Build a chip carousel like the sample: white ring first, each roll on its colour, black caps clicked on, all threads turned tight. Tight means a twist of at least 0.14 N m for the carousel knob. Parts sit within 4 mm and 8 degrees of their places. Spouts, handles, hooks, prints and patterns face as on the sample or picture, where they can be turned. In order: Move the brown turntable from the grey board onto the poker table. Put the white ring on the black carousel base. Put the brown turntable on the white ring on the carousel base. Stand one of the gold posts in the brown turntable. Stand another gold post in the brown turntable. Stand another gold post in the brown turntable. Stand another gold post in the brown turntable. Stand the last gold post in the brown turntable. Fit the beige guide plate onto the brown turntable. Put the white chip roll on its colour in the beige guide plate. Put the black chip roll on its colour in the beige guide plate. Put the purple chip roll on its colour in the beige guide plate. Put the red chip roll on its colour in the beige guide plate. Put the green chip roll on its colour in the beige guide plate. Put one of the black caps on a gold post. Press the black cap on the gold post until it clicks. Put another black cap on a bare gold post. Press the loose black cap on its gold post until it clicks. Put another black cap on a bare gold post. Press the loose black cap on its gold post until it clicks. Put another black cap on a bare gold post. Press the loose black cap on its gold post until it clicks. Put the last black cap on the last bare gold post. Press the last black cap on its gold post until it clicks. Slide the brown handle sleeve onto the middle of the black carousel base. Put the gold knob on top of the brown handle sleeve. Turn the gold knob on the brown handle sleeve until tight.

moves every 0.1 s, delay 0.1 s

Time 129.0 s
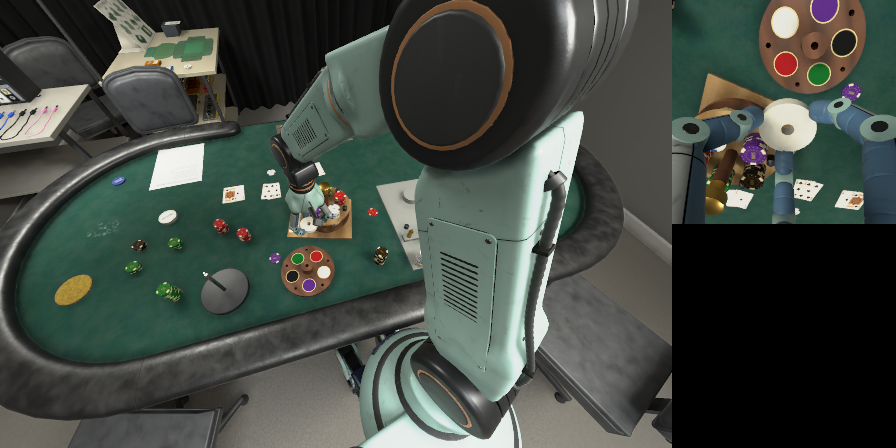C556 R476632339501600500400501506044t500472646i530514646m476514646e521516288

R451492477499486501500
R452492477500486501500
R452492477500486501500
R452492477499486501500t500508497i488492495m512494495
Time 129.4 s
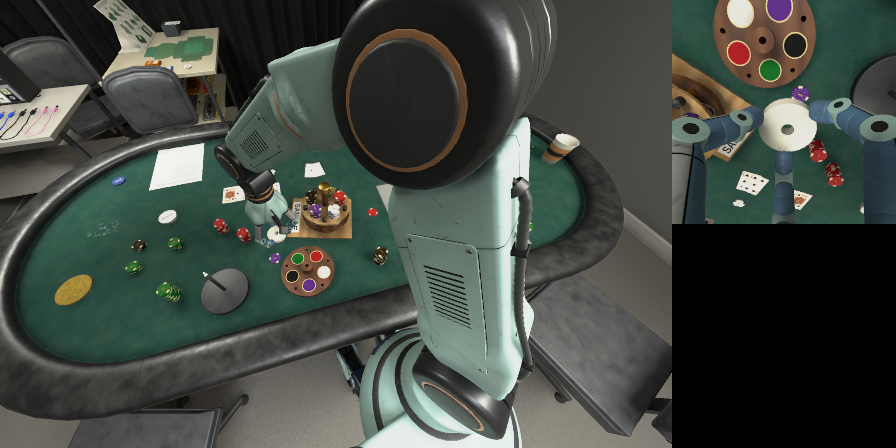C556 R455628329501600500401501484044t500472646i530514646m476514646e513518287

R452492477499485501500
R453492477500486501500
R452492477500486501500t500510497i486493496m513493495
R452492477499486500500t500512496i484492495m515492494
